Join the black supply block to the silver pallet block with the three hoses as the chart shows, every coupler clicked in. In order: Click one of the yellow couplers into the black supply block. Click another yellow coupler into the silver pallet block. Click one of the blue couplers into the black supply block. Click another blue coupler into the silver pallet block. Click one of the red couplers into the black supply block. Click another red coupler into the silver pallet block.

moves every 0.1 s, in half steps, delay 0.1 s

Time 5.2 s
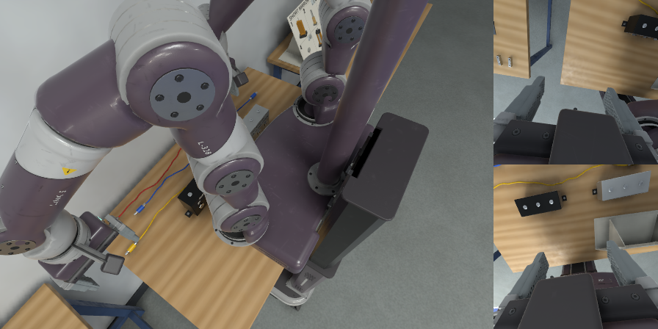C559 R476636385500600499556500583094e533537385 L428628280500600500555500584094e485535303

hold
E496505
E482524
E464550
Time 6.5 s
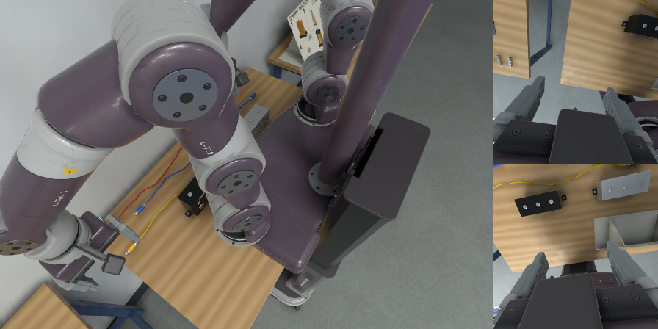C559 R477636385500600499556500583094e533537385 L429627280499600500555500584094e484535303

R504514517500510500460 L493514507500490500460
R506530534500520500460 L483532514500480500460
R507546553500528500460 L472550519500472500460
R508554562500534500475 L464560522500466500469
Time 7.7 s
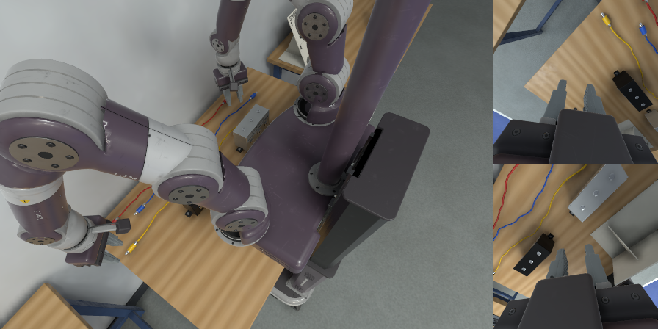C559 R481665417501600499595500533030e512546400 L410660291501600500493501600030e452545298

R510558568503538501500 L464566522499460503500
R511558570503540501500 L463564523499462503500
R513560569503540501500 L463564523499462503500
R513558569503538501500 L463564523499462503500
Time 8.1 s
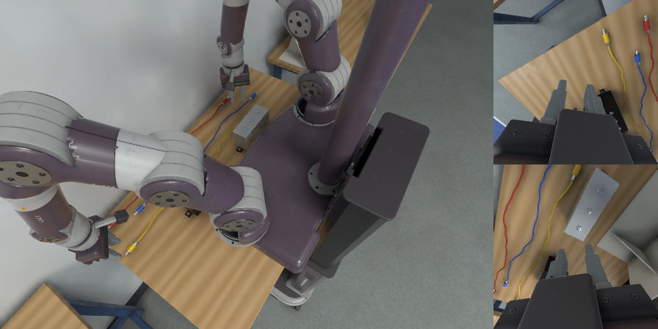C559 R482678431500600499600500505030e505555413 L402674296501600500466501594030e438556300

R512558567503538501500 L464566522499460503500
R512558567503538501500 L463566523501460502500
R513560569503540501500 L463566523501462502500
R513558569503540501500 L463564523499462503500
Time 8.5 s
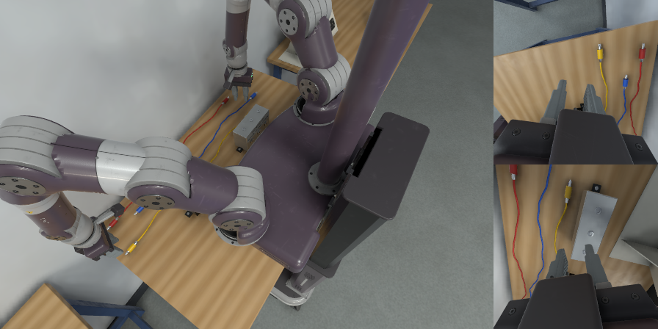C559 R484690445500600499597499478030e502566426 L394689301501600500441501581030e427568302

R513558569503538501500 L463564523499462503500
R512556567503538501500 L464562522499462503500
R509548556503532501500 L469552519499468503500
R507536542503524501500 L477538513499476503500
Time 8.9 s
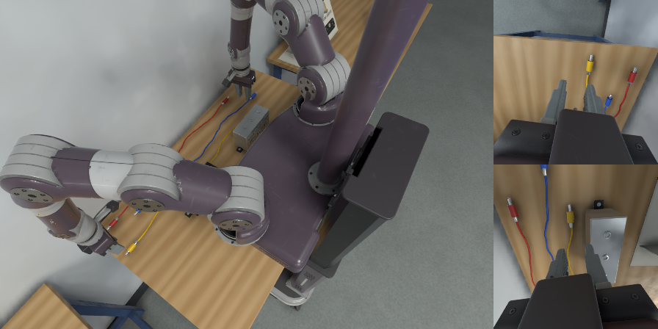C559 R486703459500600499588499452030e502578438 L386702306501600500422501562030e419582305

R506518523501514502500 L487520506501486502500
hold
R503498501
hold
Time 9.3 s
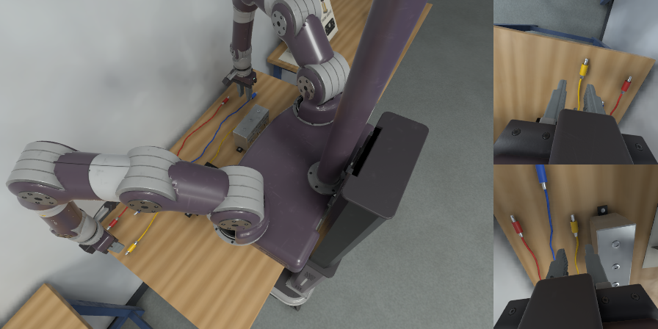C559 R487706463500600499583500445030e503584442 L383706307501600500416501555030e416588306

hold
hold
R500498500
R500498500 L502496499
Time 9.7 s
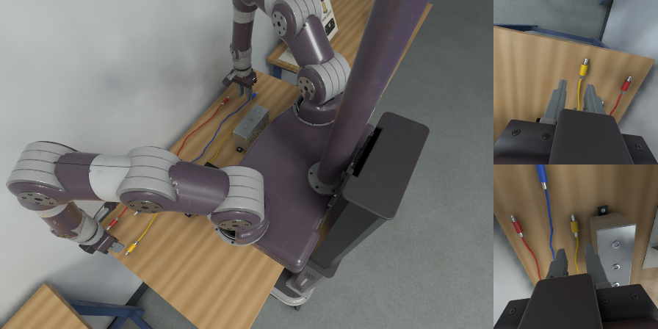C559 R487706463500600500583500445030e503584442 L383706307501600500417500555030e416587306

hold
L502498499
hold
hold
R499524503502500499521 L500524507
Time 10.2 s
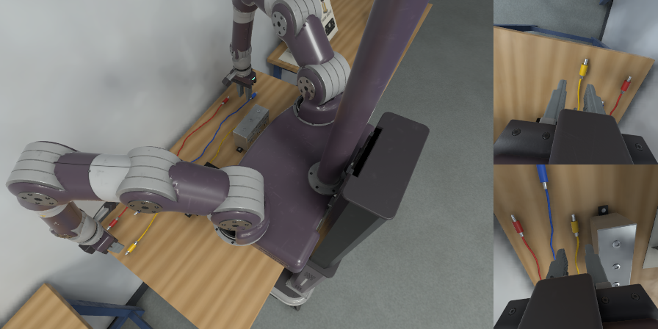C559 R486706463500600500583500445030e503584442 L383706307500600500417500555030e416587306

R496552505502502499500 L496552515500502500500
R493578507500504500500 L493576522
R491588508 L491584523499502503500
R495594506500502500500 L495590521
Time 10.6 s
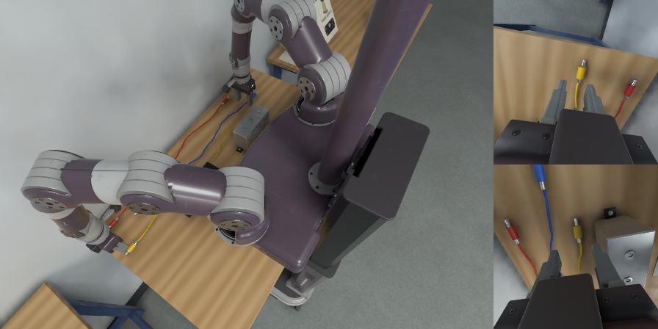C559 R485721465501600500582499443051e499597445 L381720311501600500417501556030e413601309

R498590504503502501500 L496588515501502502500
R501574502 L500574507501502502500
R501554502 L501554502
R502534499 L502534499
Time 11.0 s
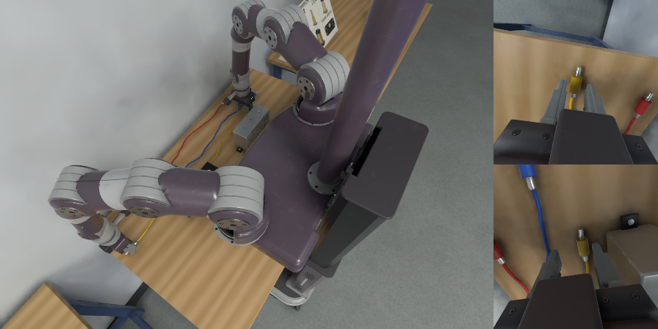C559 R484736465501600500582499443051e498610446 L381735313501600500418501557030e412614311

R502520499 L502520499
R502508499 L502508499
hold
hold
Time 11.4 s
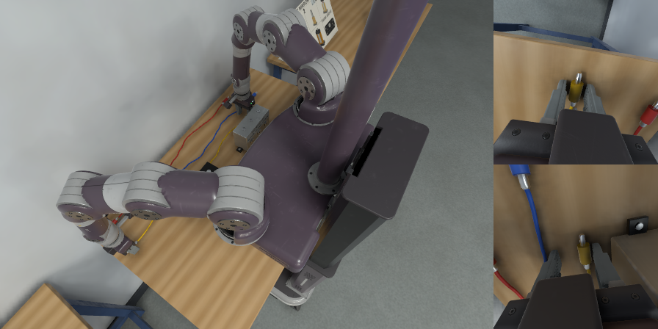C559 R484740465501600501582500443051e498616446 L381739313500600500418500557030e412619311

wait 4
R504498499
hold
hold
hold
R500500500498500501460 L503498501500500500470
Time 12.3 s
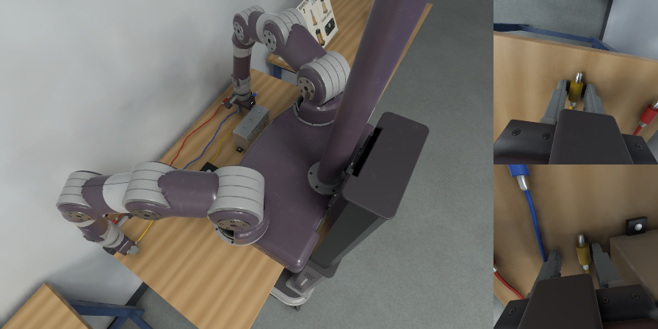C559 R484739465500600501582500443051e498615447 L381739313500600500418500557030e412619311

R500500500498500501460
R502498499500500500460
R502498499500500500483 L502498499
R502498499
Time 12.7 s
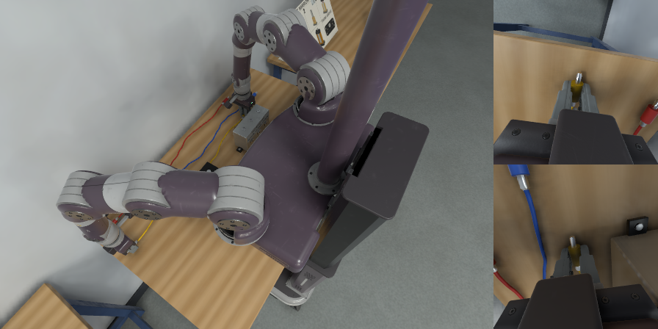C559 R484740465500600500582500443016e498616447 L381739313500600500418500557016e412619311

hold
R502484499 L502486499
R503464498 L503464501
R502434496 L506436501
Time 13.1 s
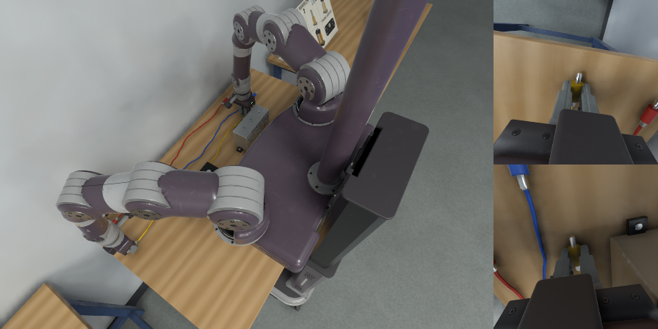C559 R484739465500600500582500442016e498615447 L381738313500600500418500557016e412618311

R503406493 L506408501
R506390491498498501500 L512392497499502498500
R514386485497494499500 L520388494501506497500
R519388482497490499500 L527388489501508497500
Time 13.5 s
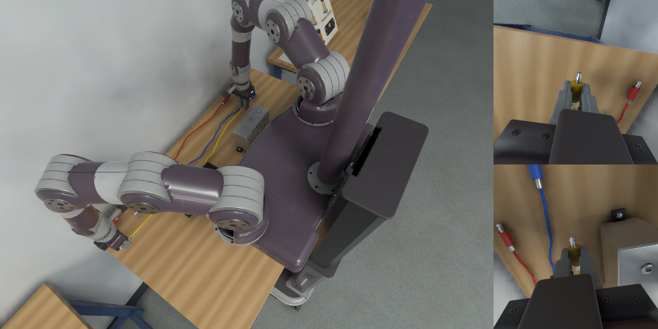C559 R484721464499600501582501443016e499598445 L382721313499600500418499557016e413601311

R521388478499488498500 L531388486501510497500
R528392474499486498500 L538392481499510498500
R537398465499484498500 L547396477499514498500
R551416453497480499500 L563414469501518497500
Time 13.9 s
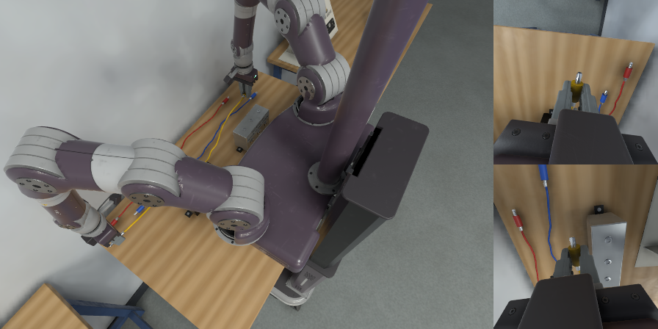C559 R489699460499600501587501450016e505576438 L388699310499600500422499563016e420579309

R566440441497476499500 L582438456501524497500
R578466430499472498500 L597466454501528497500
R581488423499470498500 L603486456499530498500
R569504427497468499500 L606504478499530498500
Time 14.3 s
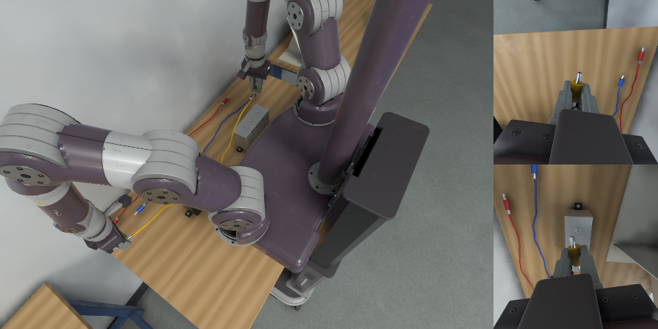C559 R503685447499600501595501468016e516560429 L406685302499600500435499576016e433562302

R547518434496470498500e515498494 L606516513499530496500e503492508
R528526445496474498500e497518495 L599522546499528496500
R511530456496478498500 L588526566499524496500
R500530464496480498500 L581530576499520496500
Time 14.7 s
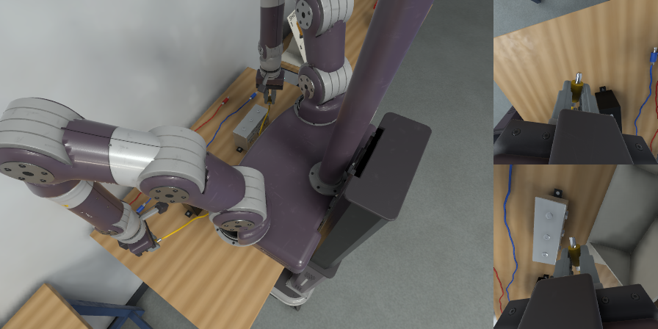C559 R512688435500600499599500485016e517562427 L424688304500600500450500587016e434562305

R491528470497482499500 L573528579499518496500
R488530472497482499500 L571528582499516496500
R486528473497484499500 L569530584501516497500
R485528474497484499500 L566532583499516498500
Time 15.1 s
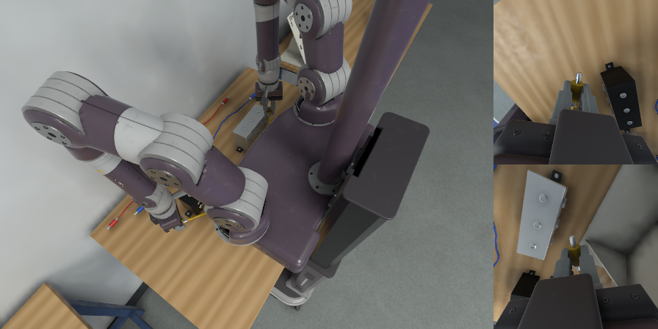C559 R511695428502600497600498499016e513568426 L439694322503600498462503592016e434568324

R486528476497484499500 L565530584499516498500
R484530477497484499500 L563532585499518498500
R484530477497482499500 L563534585499520498500
R484534472497478499500 L562536584499522498500
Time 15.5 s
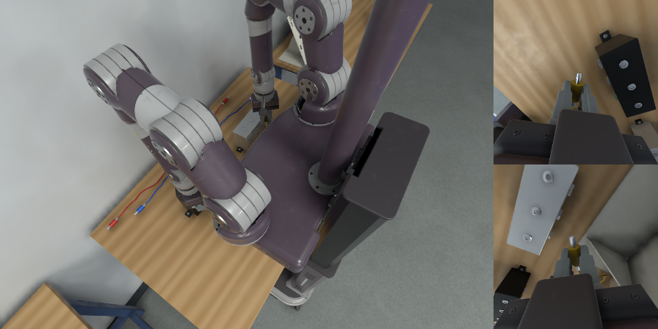C559 R507702423504600496599496511016e508575422 L452701340503600495473506596016e444575349

R485538471497474499500 L561540582499526498500
R485540471498468501500 L554544572501530497500
R486542476498464501500 L543544556502534496500
R488540479498462501500 L529544536503538498500
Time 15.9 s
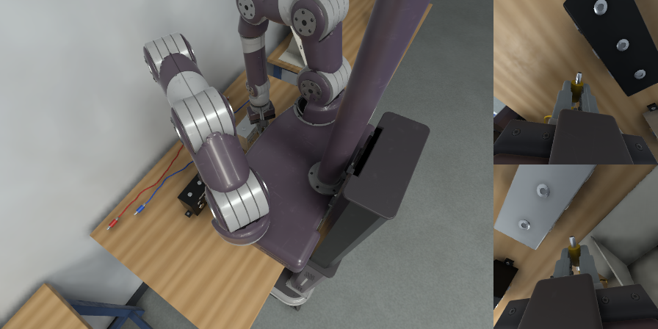C559 R504711417506600495595496529016e504584417 L465710357503600492492508599016e461583367

R490538482499462503500 L519542521503540498500
R493536483501462504500 L512540514503538498500
R495536486499462506500 L510536508503538498500
R498534489499462506500 L509536506506538498500
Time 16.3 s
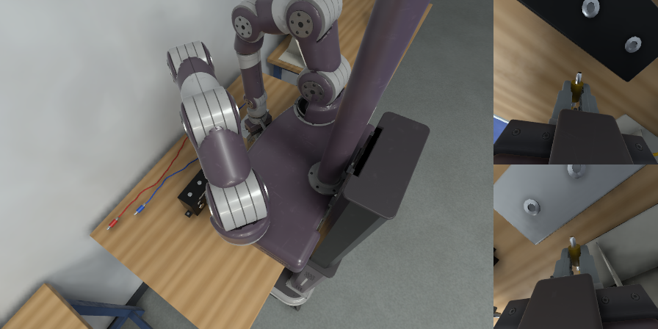C559 R502720413506600496584497554016e501592414 L470719363502600493519507598016e467592373

R499532496503464505500 L506534505507538500500
R499528496505466507500 L504530502507534500500
R498524494503470508500 L502524499508528502500
R497518495502478506500 L501518497506522501500
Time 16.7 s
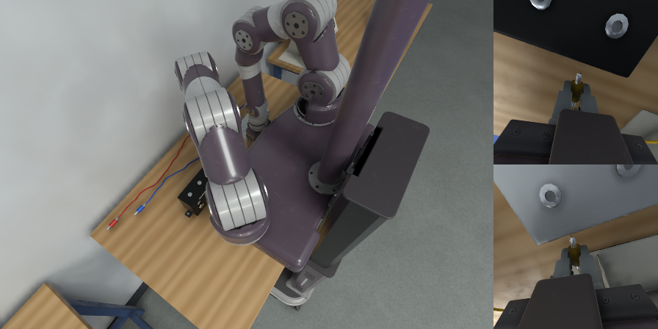C559 R502727412503600498567499575016e501599413 L471726365501600496545503589016e468600375

R499512498502484503500 L499512498506516501500
R502506499502490503500 L500506500503510501500
hold
hold
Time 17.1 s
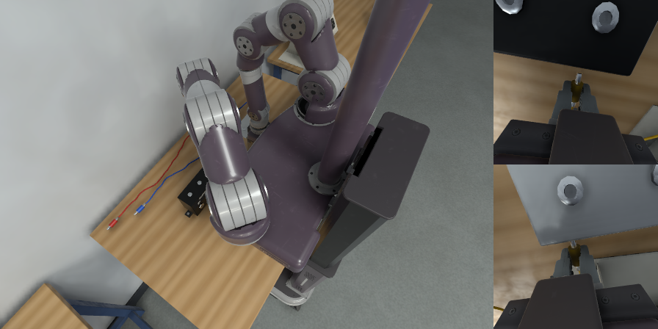C559 R501730412500600499556501583016e501603413 L471730365500600500556500583016e468604375

hold
hold
R499498498
R498498497 L499500496
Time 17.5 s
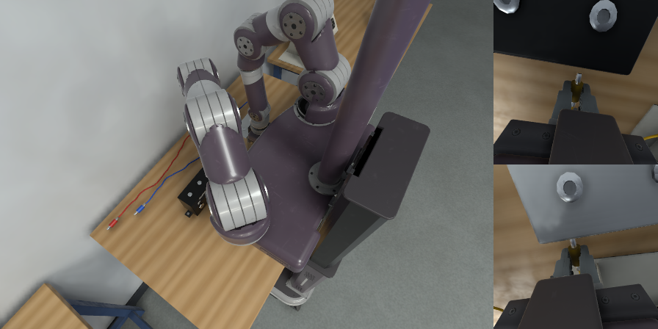C559 R502730412500600500556501583016e501603413 L471730365500600500556500583016e468603375

hold
hold
hold
R505498511e497502517 L495500506
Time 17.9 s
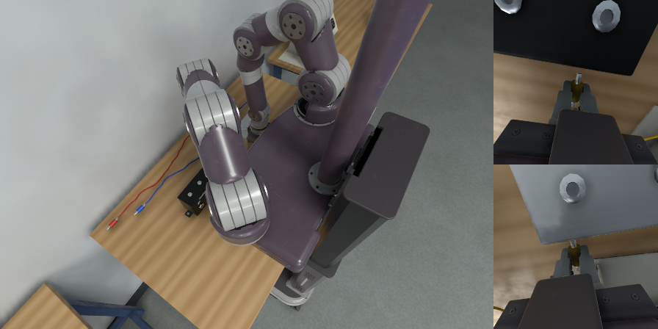C559 R501730411500600500556501583016e501603412 L471730365500600500556500583016e467604375

R507500522502498499500e498502528 L487500513
R502500521e497502524 L487500513
R495500511 L491500508
R493498505 L493498505503500501500
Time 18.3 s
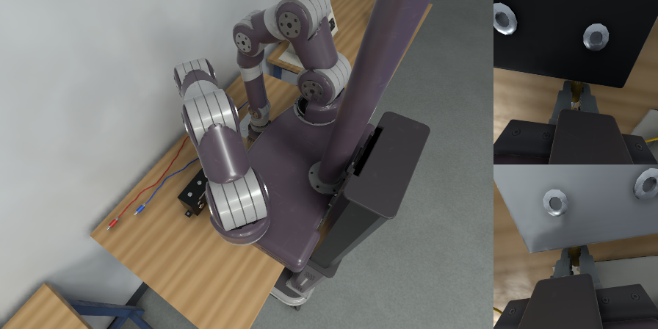C559 R502731415500600500556500583016e500603416 L469730367500600499556500583016e466604375

R494496502 L494498502
R492496503 L492498503
R491498504 L491498504
R492500506 L492498506
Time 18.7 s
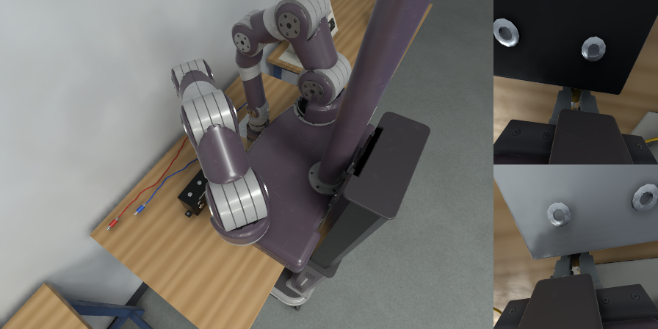C559 R500730416500600500556500583016e499603417 L467730368500600501556499583016e465603375

R490498507 L492498506
R489498505
hold
hold
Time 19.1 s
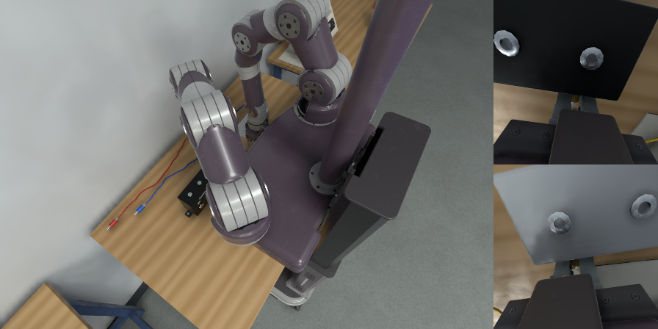C559 R499730417501600500556500583016e499603417 L466730369500600500556500583016e463604374

R489498505 L492498506
R485498510 L485498510
R480498514 L480498514
R477498516 L480498514
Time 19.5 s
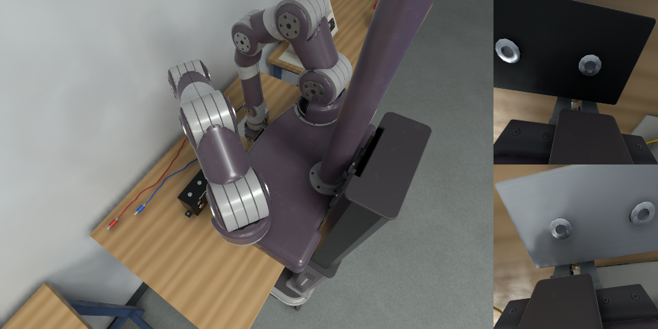C559 R498730417501600499556500583016e499603417 L465730369501600500556500583016e462603374

R475498517 L480500514
R475498517 L479500515
hold
hold
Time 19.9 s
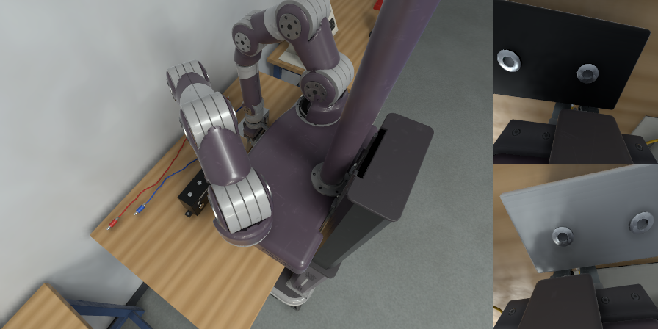C559 R497730418501600499555500583016e498603418 L464730370501600500556500583016e461604374

R489498505e493498505 L493500505e501498497
R497498499 L502498499
R504498495 L508498494
R510498490 L512498489
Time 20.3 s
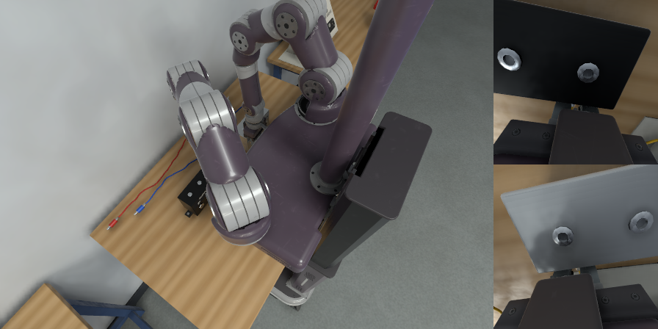C559 R497730418500600500556500583016e497603418 L464730370500600501556500583016e462603374

R510498490 L514498488
hold
hold
hold
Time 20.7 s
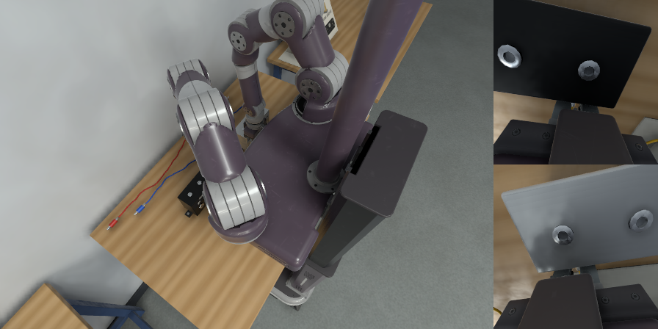C559 R497730418500600501556500583016e498603418 L464730370499600501555499583016e463603374

R505498494 L505498494
R501498497499500498514 L501498497500500500514
L500498500
L500498500
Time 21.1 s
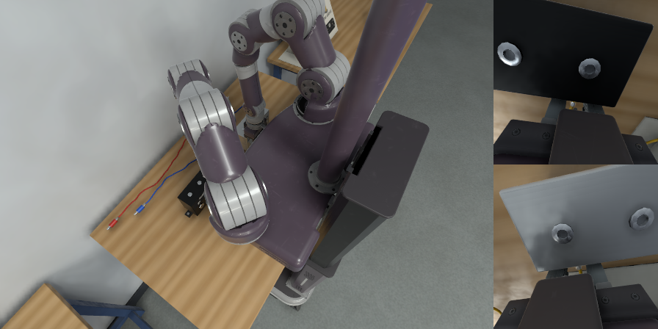C559 R497730418500600500556500583030e498603418 L464730370499600501555500583030e463603374

hold
R498494501 L499496498
R500472500499500498500 L501474497496500498500
R502448496497502495500 L502448496493498497500
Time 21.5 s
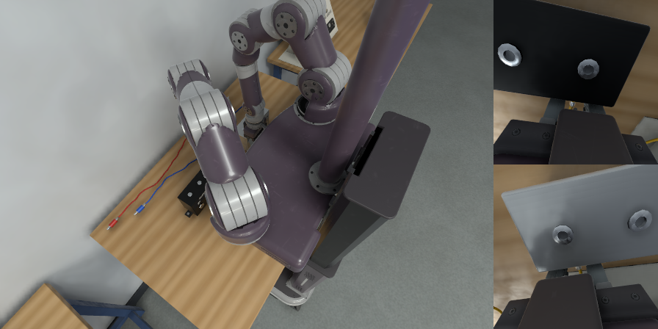C559 R497730418500600500556500583030e498603418 L464730370499600501555500583030e463603374

R504432495495514493500 L502430496493488497500
R502426496495528493500 L501426494493474497500
R500432500497534495500 L495432496492466498500
R500442507498536494500 L491442497493464497500
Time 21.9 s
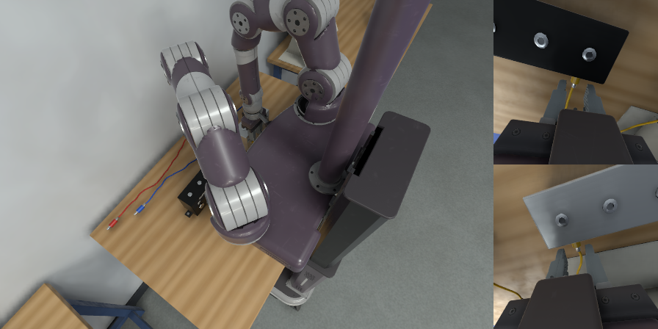C559 R497716418504600497566500575030e499590417 L464715370501600497545503589030e463590371

R499450523499536496500e516456506 L477450494497466499500
R499456537502536499500e536466502 L460456491501466502500
R502462552504536502500 L443464483504466502500e459468460
R501466562505536504500 L433470483505468504500e452474458
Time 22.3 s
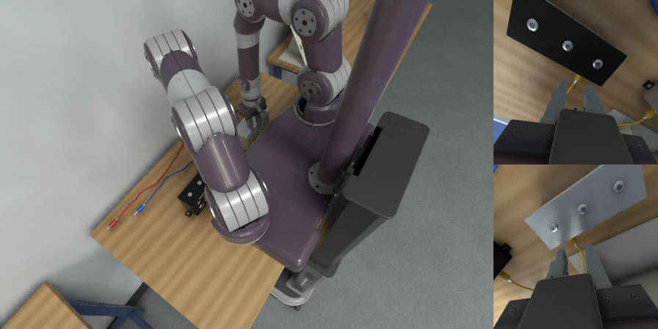C559 R497706424504600496583499556030e504580417 L457705369502600496521503598030e461580365

R501476569507536503500 L428480479504468502500e450484459
R501482572506536501500 L426484480504468502500e451488463
R501490572503536501500e511500538 L422492481502468503500e452496462
R501496572503538501500 L422496481502468503500
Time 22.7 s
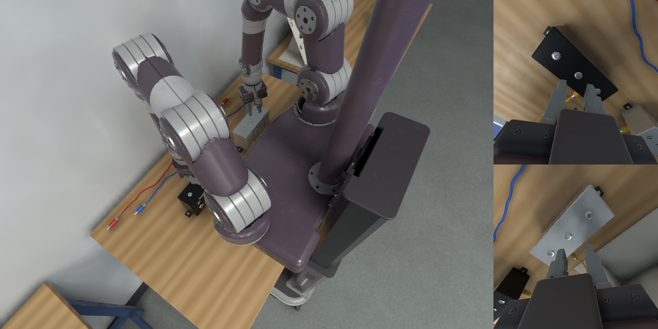C559 R496701439501600499595500533030e509577423 L442701365501600500498500600030e451576356

R503500573503538501500 L422502478501466502500
R502502574503536501500 L422504478501466502500
R502504574503536501500 L422506478499468503500
R502506571502536499500 L420506479499468503500
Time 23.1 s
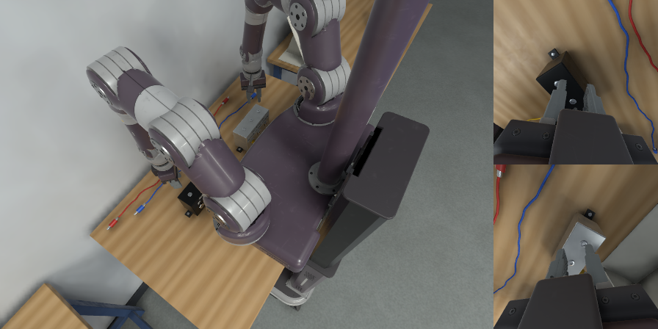C559 R496702454500600499600500507030e512579431 L425702361501600501475499597030e441577348

R502508571502536499500 L420508479498468501500
R502508571502536499500 L422510481498468501500
R502508571503536501500 L423510480498468501500
R501508572503536501500 L422510478501468502500
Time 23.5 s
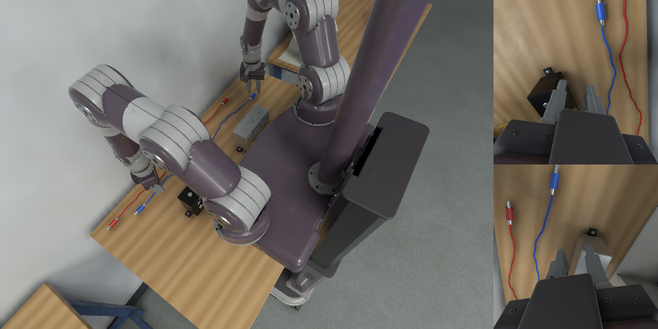C559 R496704470500600499598499480030e513585438 L409704357501600500453500588030e433581343

R502510571503536501500 L420512479501468502500
R502512571502536499500 L420514479499468503500
R502516571502536499500 L422518481498466501500
R502520571503536501500 L424522481498468501500
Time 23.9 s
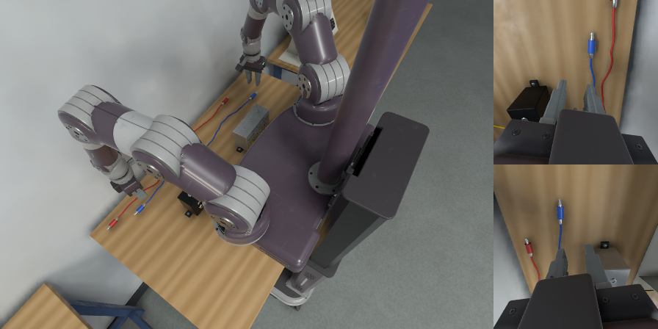C559 R496706485501600499590499456030e514592445 L392706352500600500434500575030e425588337

R502518559503530501500 L435520483501474502500
R500514543503522501500 L452516487501480502500
R501506523503512501500 L474508491
L491502494499496503500
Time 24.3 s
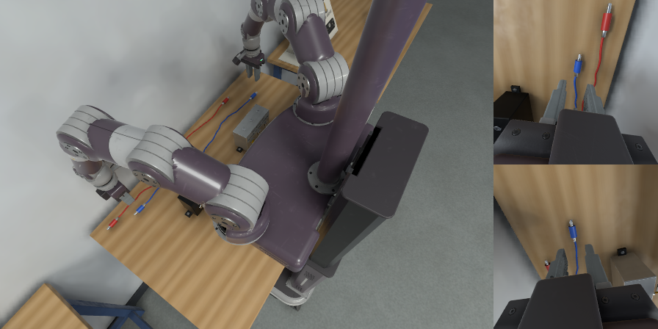C559 R496710496501600499579499439030e515602451 L380710349501600500422501562030e420597333

L502498496
hold
R501502497 L502502499
R498522497 L501522502
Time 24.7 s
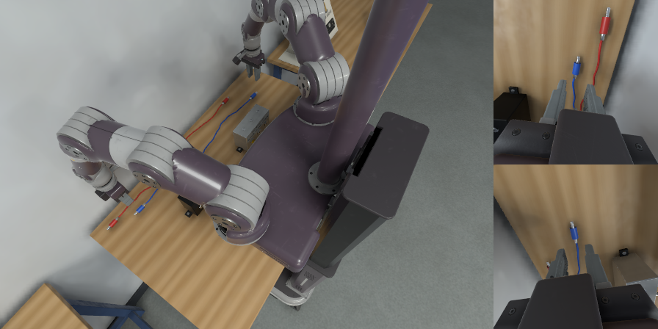C559 R496710497500600500579500438030e515603451 L380710349500600500421500562030e419597333

R494546495 L505544504
R491566494 L506564505500498500500
R491576494 L506574505
R494580495501498502500 L506578505
